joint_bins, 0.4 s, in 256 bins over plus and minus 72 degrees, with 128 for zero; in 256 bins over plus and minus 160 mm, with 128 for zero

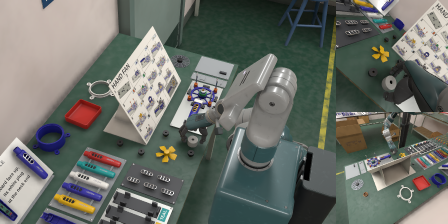R joints -36 23 42 114 61 -66 -38, 278 -421 775, 0 0 -100, 99 17 0, 52, tips 15 13 125, 24 81 125, 6 80 126, -10 40 66, -22 39 59. Torso joints 711. Base. Camera 79 574 1963, 21 -66 -72, -94 -35 5

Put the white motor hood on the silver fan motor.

128 128 128 128 128 128 128 120 128 133 128 128 124 128 128 124 128 128 128 128 128 128 128 128 128 128 128
